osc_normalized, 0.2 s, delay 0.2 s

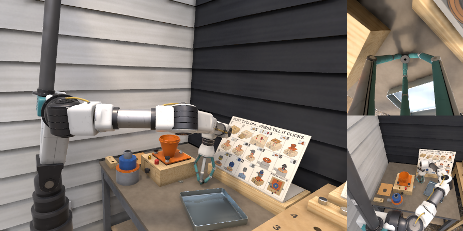R 672 -228 15, -8 3 -100, 17 -98 -4, 22, tips 0 -18 199, 16 9 199, -14 8 199. Base. Camera -25 -963 579, 55 81 -22, 83 -56 4

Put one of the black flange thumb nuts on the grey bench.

[0.003, -0.003, -0.001, 0.000, 0.000, 0.000, 0.71, 0.000, -0.022, 0.001, 0.007, 0.001, -0.006, -0.011, 0.009, -0.003, 0.000, 0.000, 0.000]
